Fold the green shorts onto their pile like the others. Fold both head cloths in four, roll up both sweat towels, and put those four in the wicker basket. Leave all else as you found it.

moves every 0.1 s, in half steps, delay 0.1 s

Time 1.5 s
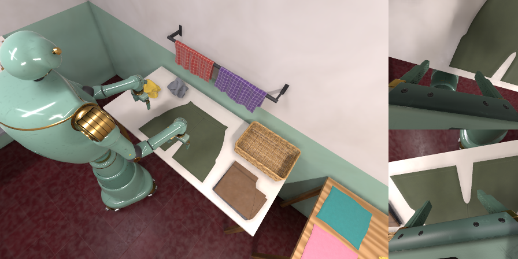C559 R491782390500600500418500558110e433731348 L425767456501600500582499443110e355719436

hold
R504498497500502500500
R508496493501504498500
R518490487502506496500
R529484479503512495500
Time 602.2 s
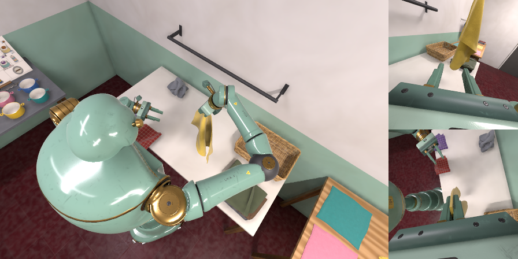C559 R518684383464588530564500577004e562641299 L466735410595517475475500403045e359707380

hold
hold
hold
hold
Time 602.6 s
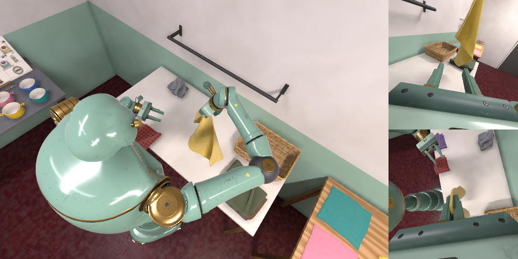C559 R518684384464588530564500577004e562641299 L465735411595517475475500403045e359707380

hold
R498498499
hold
hold
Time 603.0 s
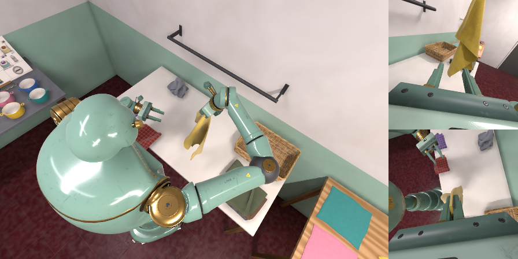C559 R518684384464588530564500577004e562641299 L465735411595517475475500403045e359707379

hold
hold
hold
R498498499 L498504499e503510495
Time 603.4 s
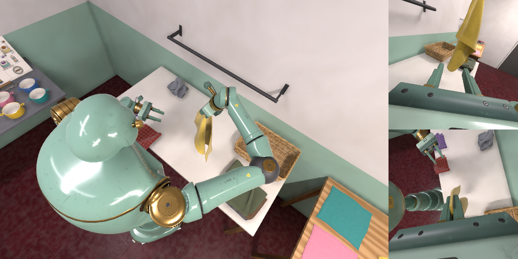C559 R518684383464588530564500577004e562641299 L466735411595517475475500403045e359707379

L500510500e505518489
Re500506500 L501514498e507524490
Re499508502 L500518500e505526491
R500496500e499510502 L500522500e504530493
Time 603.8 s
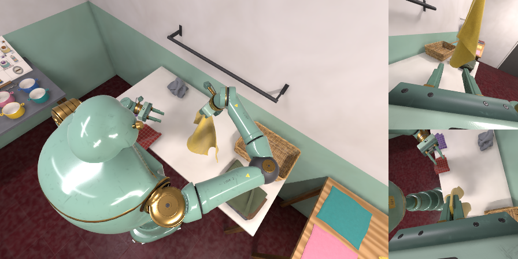C559 R518684383464588530564500577004e562642299 L465738411595517475475500403045e360712377

Re499512502 L498526499e504532493
Re499514502 L498530499e504536493
Re499516502 L501532498e504540493
Re499518502 L501536498e504542496
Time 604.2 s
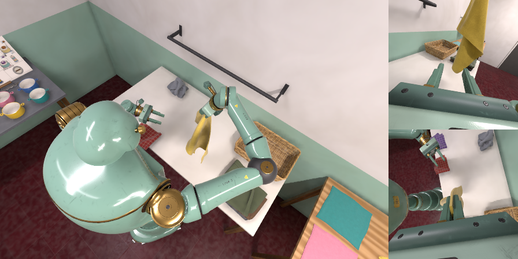C559 R518684384464588530564500577004e562646299 L465745411595517475475500403045e361720376

Re498518504 L500538500e504544496
R498498499e498518504 L500540500e504544496
Re498518504 L500540500e504544496
Re498518504 L500542500e504544496
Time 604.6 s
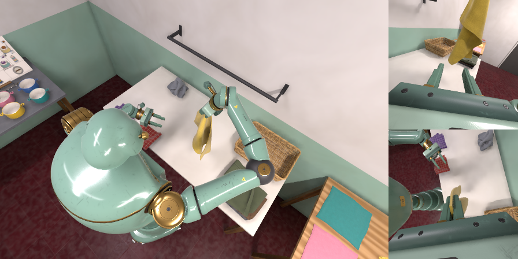C559 R518684384464588530564500577004e561650300 L465753411595517475475500403045e362729375

Re498520504 L501542498e504544496
Re498520504 L500542500e504544496
Re498518504 L498540499e502542496
Re498518504 L498540499e502542496
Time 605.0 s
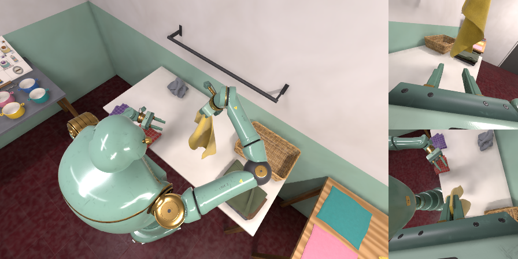C559 R518684384464588530564500577004e561654301 L465763411595517475475500403045e363739374

R498500499e497520505 L500538500e501542498
Re497520505 L500534500e500542500
Re497518505 L500530500e498540499
Re498516504 L501528498e500534500
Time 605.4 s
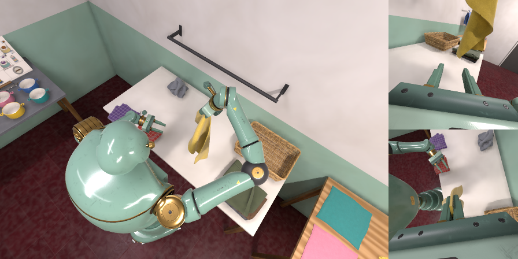C559 R518684384464588530564500577004e560658302 L465771411595517475475500403045e363748373

Re498512504 L501524498e501526498
Re499510502 L498520499e502522496
L498516499e502518496
R498502499 L500512500e503512499
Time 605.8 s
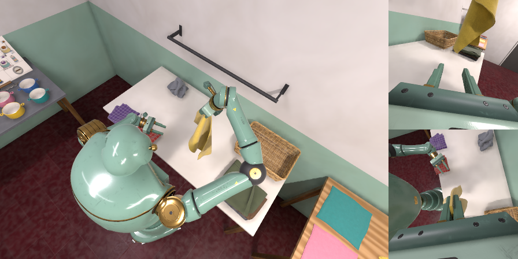C559 R518684384464588530564500577004e560661303 L465776411595517475475500403045e363754373

L500506500e503508499
hold
R501500498
hold
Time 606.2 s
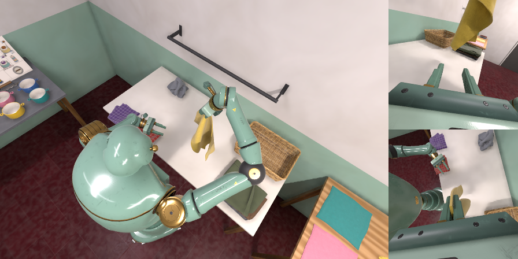C559 R518684384464588530564500577004e560661303 L465778411595517475475500403045e363754373

hold
hold
hold
hold
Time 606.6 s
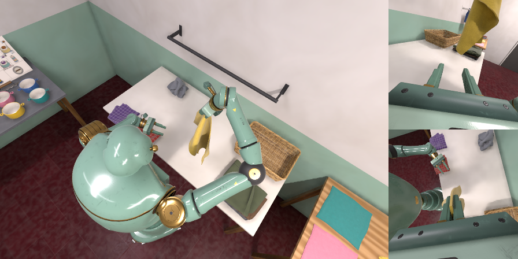C559 R518684383464588530564500577004e560661303 L465778411595517475475500403045e363754373

hold
hold
hold
hold
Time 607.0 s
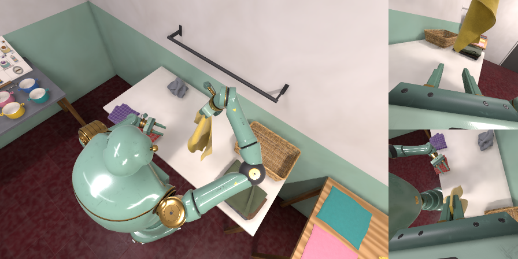C559 R518684383464588530564500577004e560661303 L465778411595517475475500403045e363754373

hold
hold
hold
hold
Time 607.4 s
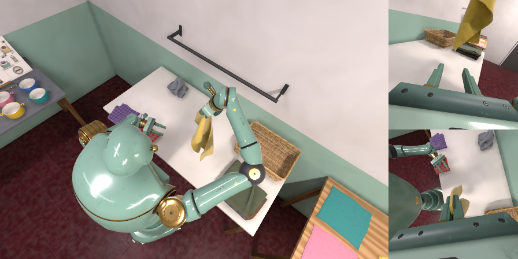C559 R518684383464588530564500577004e560661303 L465778411595517475475500403045e363754373

hold
hold
hold
hold
